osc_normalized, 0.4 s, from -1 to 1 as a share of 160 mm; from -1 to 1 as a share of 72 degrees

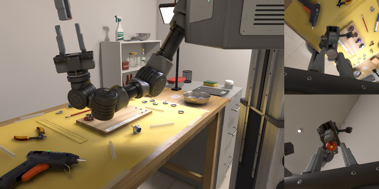R 496 -38 375, 10 11 99, 98 15 -11, 43. L 498 -32 411, -10 -11 -99, 0 -99 11, 31. Base. Camera 291 580 357, -1 -96 -28, -100 1 0

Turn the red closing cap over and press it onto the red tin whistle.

[0.004, 0.016, 0.091, 0.000, 0.000, 0.000, 0.22, 0.001, 0.002, -0.001, 0.000, 0.000, 0.000, 0.48, 0.000, 0.000, 0.000]
